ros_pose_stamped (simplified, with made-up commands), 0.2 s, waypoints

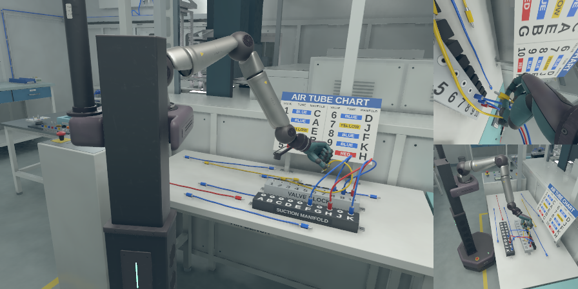R 315 -609 136, -33 -71 -62, 91 -42 0, 0, tips 18 37 104, 19 57 108, 6 45 62, -10 43 56, -22 42 51. Base. Camera -822 -265 554, 95 8 -29, 9 -100 2
pose: {position: {x: 0.3154, y: -0.6091, z: 0.1360}, orientation: {x: 0.757, y: 0.484, z: -0.370, w: 0.235}}
gripper: {position: 0.0000}
thumb: {thumb_x: 0.0182, thumb_y: 0.0366, thumb_z: 0.1042}
index: {index_x: 0.0186, index_y: 0.0572, index_z: 0.1084}
middle: {middle_x: 0.0061, middle_y: 0.0446, middle_z: 0.0624}
ring: {ring_x: -0.0103, ring_y: 0.0428, ring_z: 0.0563}
little: {little_x: -0.0220, little_y: 0.0419, little_z: 0.0511}
base: {forward: 0.0000, left: 0.0000, turn_left: 0.000}

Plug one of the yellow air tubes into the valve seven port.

pose: {position: {x: 0.3118, y: -0.6245, z: 0.0910}, orientation: {x: 0.743, y: 0.493, z: -0.378, w: 0.250}}
thumb: {thumb_x: 0.0208, thumb_y: 0.0557, thumb_z: 0.0904}
index: {index_x: 0.0235, index_y: 0.0352, index_z: 0.0908}
middle: {middle_x: 0.0061, middle_y: 0.0446, middle_z: 0.0623}
ring: {ring_x: -0.0106, ring_y: 0.0422, ring_z: 0.0558}
little: {little_x: -0.0213, little_y: 0.0409, little_z: 0.0510}
base: {forward: -0.0006, left: 0.0003, turn_left: 0.000}
